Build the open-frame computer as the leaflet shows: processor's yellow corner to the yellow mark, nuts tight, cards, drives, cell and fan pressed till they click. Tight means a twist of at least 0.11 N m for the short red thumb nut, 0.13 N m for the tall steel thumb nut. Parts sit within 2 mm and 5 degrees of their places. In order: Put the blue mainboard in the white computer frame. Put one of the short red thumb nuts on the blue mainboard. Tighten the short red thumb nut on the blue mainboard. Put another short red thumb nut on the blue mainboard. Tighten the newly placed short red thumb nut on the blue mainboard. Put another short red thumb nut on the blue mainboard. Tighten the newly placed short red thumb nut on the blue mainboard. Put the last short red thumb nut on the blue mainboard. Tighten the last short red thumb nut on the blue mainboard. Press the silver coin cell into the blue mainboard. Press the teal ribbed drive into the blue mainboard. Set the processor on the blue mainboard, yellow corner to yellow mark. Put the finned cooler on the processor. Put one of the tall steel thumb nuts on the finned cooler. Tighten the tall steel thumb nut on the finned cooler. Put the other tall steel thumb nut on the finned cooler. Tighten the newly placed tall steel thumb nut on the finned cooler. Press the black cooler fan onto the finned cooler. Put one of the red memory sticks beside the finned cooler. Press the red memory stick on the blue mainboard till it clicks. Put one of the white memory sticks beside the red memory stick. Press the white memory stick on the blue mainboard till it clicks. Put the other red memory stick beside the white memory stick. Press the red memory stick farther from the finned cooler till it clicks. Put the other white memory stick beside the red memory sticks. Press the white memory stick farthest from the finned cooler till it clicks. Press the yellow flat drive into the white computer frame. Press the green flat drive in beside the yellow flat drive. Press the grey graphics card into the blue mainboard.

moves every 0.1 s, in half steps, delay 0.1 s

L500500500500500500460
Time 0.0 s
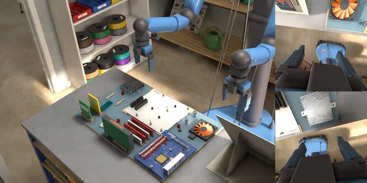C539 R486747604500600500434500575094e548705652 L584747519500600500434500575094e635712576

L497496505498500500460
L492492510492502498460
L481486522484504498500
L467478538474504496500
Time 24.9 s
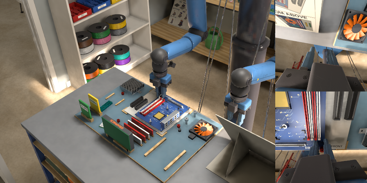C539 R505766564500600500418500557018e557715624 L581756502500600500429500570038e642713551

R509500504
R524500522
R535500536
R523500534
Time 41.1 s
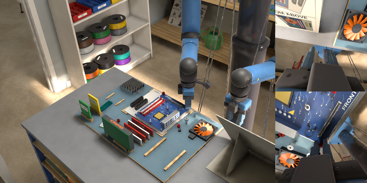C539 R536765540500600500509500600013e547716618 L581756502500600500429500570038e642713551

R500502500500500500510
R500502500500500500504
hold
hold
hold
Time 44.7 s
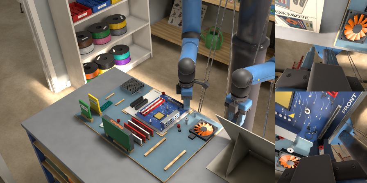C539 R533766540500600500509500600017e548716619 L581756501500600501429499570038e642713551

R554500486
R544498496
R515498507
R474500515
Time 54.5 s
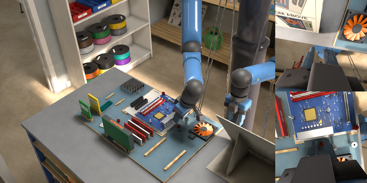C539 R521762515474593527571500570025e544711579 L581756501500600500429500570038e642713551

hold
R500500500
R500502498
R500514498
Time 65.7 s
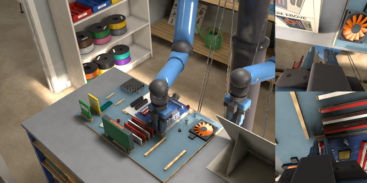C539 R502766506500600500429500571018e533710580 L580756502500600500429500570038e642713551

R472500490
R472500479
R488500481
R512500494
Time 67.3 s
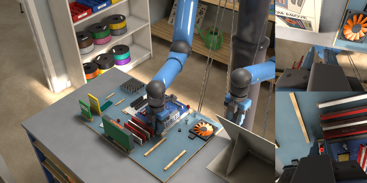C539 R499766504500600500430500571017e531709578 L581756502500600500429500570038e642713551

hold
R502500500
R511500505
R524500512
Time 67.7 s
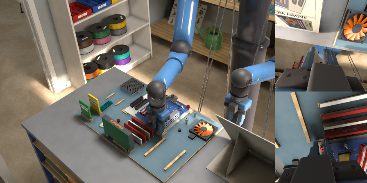C539 R500765504500600500429500571017e532709577 L581756502500600500429500570038e642713551

R525500518
R511500517
R492498506
R477500493
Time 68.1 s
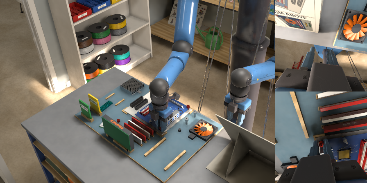C539 R502766507500600499429500571017e534711581 L581756502500600500429500570038e642713551

R477500485
R491500484
R510500494
R525498508
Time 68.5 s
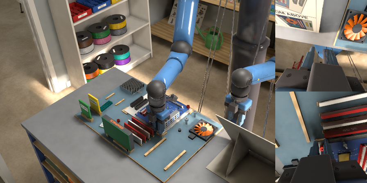C539 R500766504500600500429500571017e532709578 L581756502500600500429500570038e642713551

R525500518
R511498515
R492498506
R475500494
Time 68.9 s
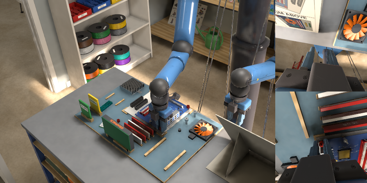C539 R503766507500600500429500571017e534711581 L581756502500600500429500570038e642713551

R477500485
R491500484
R510498494
R527500508
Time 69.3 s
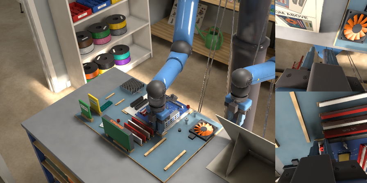C539 R500766504500600500429500571017e532709578 L581756502500600500429500570038e642713551

R525500516
R509498516
R492498506
R477500493
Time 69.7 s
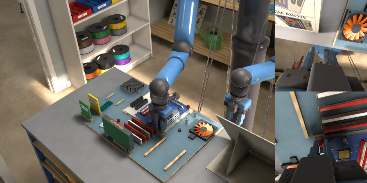C539 R502765507500600500429500571017e534711581 L581756502500600500429500570038e642713551

R477500485
R491500484
R510500494
R527500508
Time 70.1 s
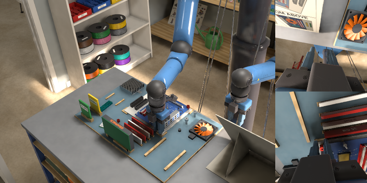C539 R500766504500600500429500571017e532709578 L581756502500600500429500570038e642713551

R525498516
R511498517
R492498506
R475500494
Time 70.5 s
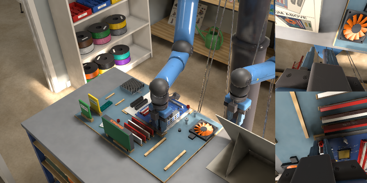C539 R502765507500600499429500571017e534711581 L581756502500600500429500570038e642713551

R477500485
R491500484
R510500492
R527500508
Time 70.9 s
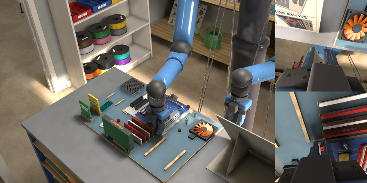C539 R500765504500600500429500571017e532709578 L581756502500600500429500570038e642713551

R525500518
R511498517
R492498508
R475500492
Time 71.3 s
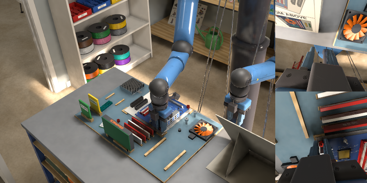C539 R502765507500600500429500571017e533710581 L581756502500600500429500570038e642713551

R477500485
R491500484
R508500492
R525500508
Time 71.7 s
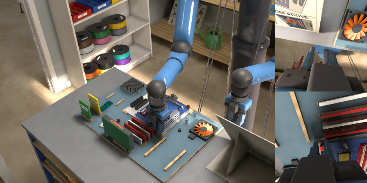C539 R500766504500600500429500571017e532709578 L581756502500600500429500570038e642713551

R525500516
R511498517
R494498509
R477500493
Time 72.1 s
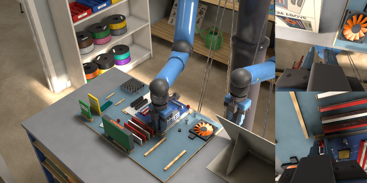C539 R502765507500600500429500571017e534711581 L581756502500600500429500570038e642713551

R477500485
R489500483
R508500492
R527500508
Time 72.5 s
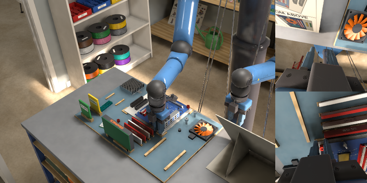C539 R500765504500600500429500571017e532709578 L581756502500600500429500570038e642713551

R527500518
R512500519
R496498509
R480498496
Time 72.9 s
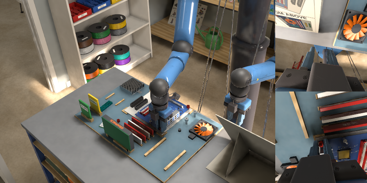C539 R503766507500600500429500571017e534711581 L581756502500600500429500570038e642713551

R481500492
R495500495
R504500499500484502500
R508500500500456502500
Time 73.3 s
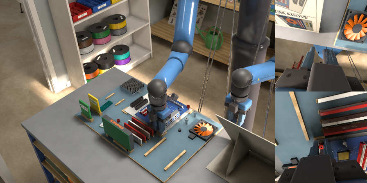C539 R501765506500600500429500571017e532710579 L581756502500600500429500570038e642713551

R506500499500438500500
R504498499500432500500
R502498498500448500500
R502500500500476500500
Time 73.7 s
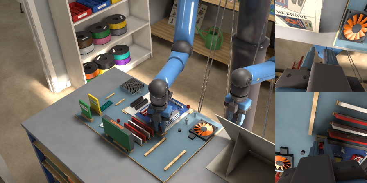C539 R502765506500600499405500531017e533710580 L581756502500600500429500570038e642713551

hold
hold
R500500500500500500483
hold
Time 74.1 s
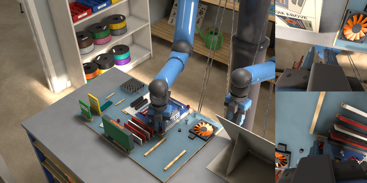C539 R502766506500600499403500526017e533710580 L581756502500600500429500570038e642713551

hold
hold
hold
hold
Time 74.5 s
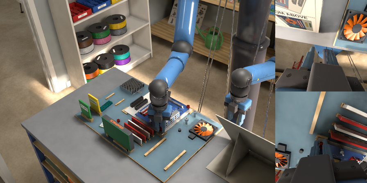C539 R502766506500600500403500526013e533710580 L581756502500600500429500570038e642713551

R500500500500512500500
R498500500500534500500
R498498502500550500500
R498498502500554500500
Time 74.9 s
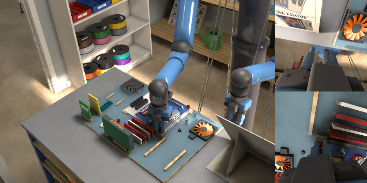C539 R502766506500600500407500537013e533710579 L581756502500600500429500570038e642713551

R498498502500542500500
hold
hold
R500498500500502500500
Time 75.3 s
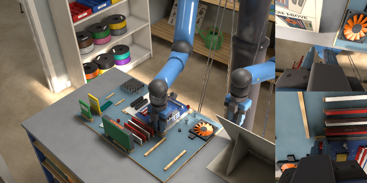C539 R502766506500600500421500561013e533710580 L581756502500600500429500570038e642713551

hold
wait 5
R500498500500522500500
R500498502500542500500
R500498502500550500500
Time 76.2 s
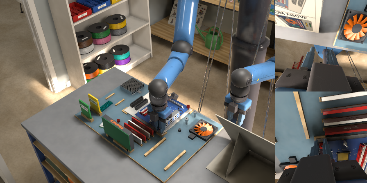C539 R502766506500600500428500570013e533710580 L581756502500600500429500570038e642713551

R500498502500548500510
R500498502500530500504
R500498500500512500500
hold
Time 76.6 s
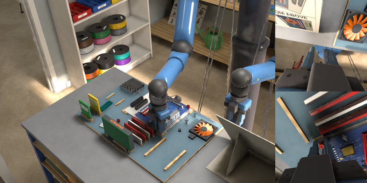C539 R501766506500600500449500586019e533710580 L581756502500600500429500570038e642713551

hold
hold
hold
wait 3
R500496500
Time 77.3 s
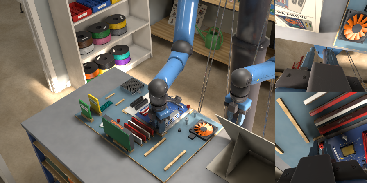C539 R501765506500600500450500587017e533710580 L581756502500600500429500570038e642713551

R500484500
R498470502
R488460506
R473458512500502500508
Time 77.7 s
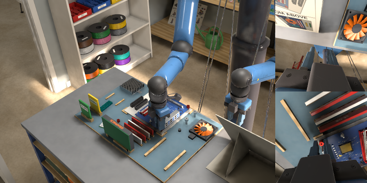C539 R501761506500600500450500587017e533710580 L581756502500600500429500570038e642713551

R445476525500504500500
R418496535500504500500
R404506542500504500500
R398508545500506500500
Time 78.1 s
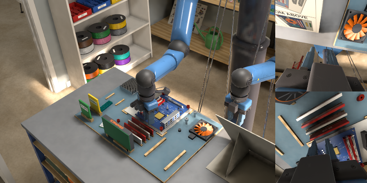C539 R490757511500600499452500588025e529710580 L581756502500600500429500570038e642713551

R398508545502506500500
R400508545502504500500
R403512542500504502500
R414518538500504502500
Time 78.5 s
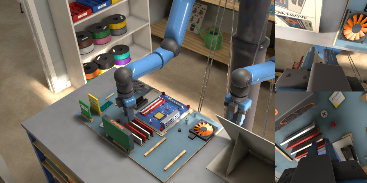C539 R465759523500600500456500590025e520707581 L581756502500600500429500570038e642713551

R439520527500504500500
R464518516
R484510507
hold
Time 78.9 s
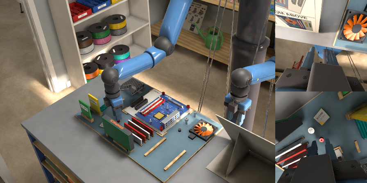C539 R453763528501600500458501591025e512705581 L581756502500600500429500570038e642713551

hold
hold
hold
hold
hold
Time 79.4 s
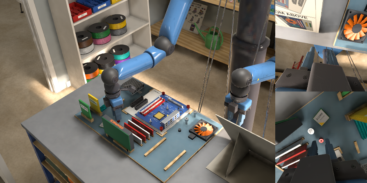C539 R453763528500600500458501591025e512705581 L581756502500600500429500570038e642713551

R500502500
hold
hold
hold
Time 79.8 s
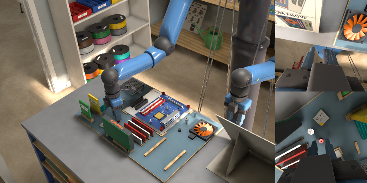C539 R453764528500600500458500591025e512705581 L581756502500600500429500570038e642713551

R500512500
R500524500502500502500
R500530498
R500528498
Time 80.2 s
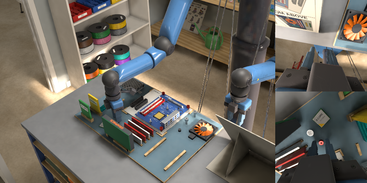C539 R453767528499600500458499591025e512705581 L581756502500600500429500570038e642713551

R500516500
hold
hold
R500498500500500500481
hold
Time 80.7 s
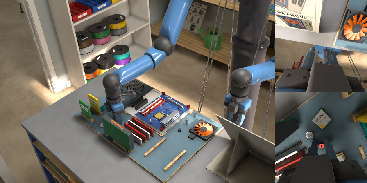C539 R453770528499600500458499591025e512704581 L581756502500600500429500570038e642713551

R500500500
hold
hold
hold
hold
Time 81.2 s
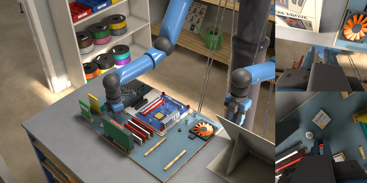C539 R453770528499600500458499591014e512704581 L581756502500600500429500570038e642713551

hold
R507490504500504500500
R521480507500508500500
R544474514500514500500
R565472521500522500500
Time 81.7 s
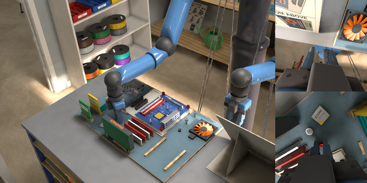C539 R456767529499600500462499592014e514706582 L581756502500600500429500570038e642713551

R575472523500526500500
R575476523500526498500
R557488519500520498500
R534498512500512498500
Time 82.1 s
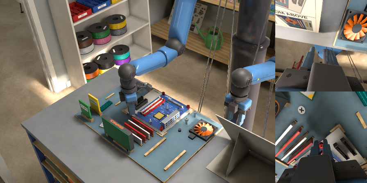C539 R471762533499600500479500598014e525712590 L581756502500600500429500570038e642713551

R516502503
R504500501
hold
hold
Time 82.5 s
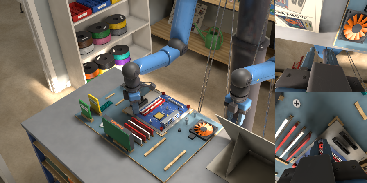C539 R474762534500600500483500598014e528713592 L581756502500600500429500570038e642713551

R502504500
R502510500
R502516500
R500518500
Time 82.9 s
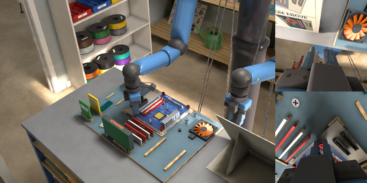C539 R474763534500600500483500598014e529713592 L581756502500600500429500570038e642713551

hold
hold
hold
R500500500498502500510
R500500500498502500504
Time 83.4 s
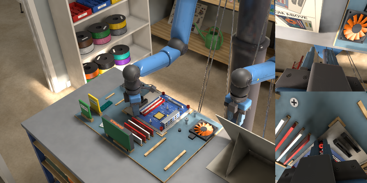C539 R474765534500600500483500598014e529713592 L581756502500600500429500570038e642713551

R500500500500500500500
hold
R500500500
hold
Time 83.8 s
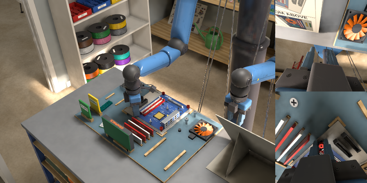C539 R474765534500600500483500599018e529713593 L581756502500600500429500570038e642713551

R492500498
R479500493
R486500491
R514500493
R527500500
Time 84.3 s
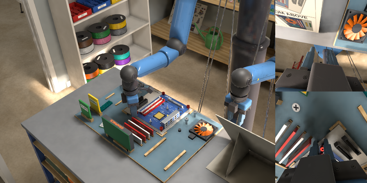C539 R472765533500600500483500599018e527712591 L581756502500600500429500570038e642713551

R519500508
R497500512
R474500508
R467500499
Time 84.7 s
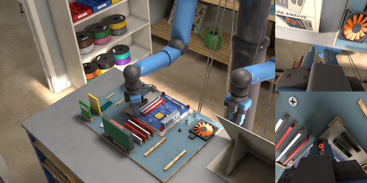C539 R474766535500600500483500599019e529713593 L581756502500600500429500570038e642713551

R481500492
R504500491
R528498492
R533498501
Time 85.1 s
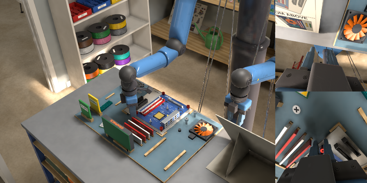C539 R471766533500600500483500599018e527712591 L581756502500600500429500570038e642713551

R519498508
R495498511
R472500508
R467500501
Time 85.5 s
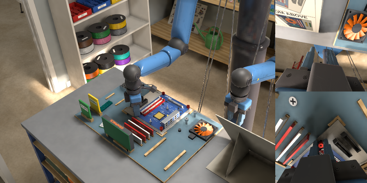C539 R474765535500600500483500599018e529713593 L581756502500600500429500570038e642713551

R481500492
R505500489
R530500492
R534500502
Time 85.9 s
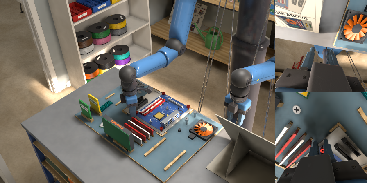C539 R471766533500600500483500599018e527712591 L581756502500600500429500570038e642713551

R521498509
R493498511
R469500510
R467500501
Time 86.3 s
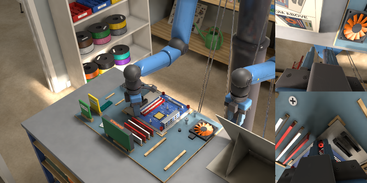C539 R475765535500600500483500599018e529713593 L581756502500600500429500570038e642713551

R481502492
R505500489
R528498492
R532498503
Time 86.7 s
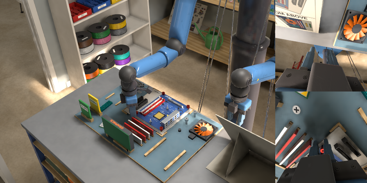C539 R471766533500600500483500599018e527712591 L581756502500600500429500570038e642713551

R521498509
R495500511
R472500508
R467500499
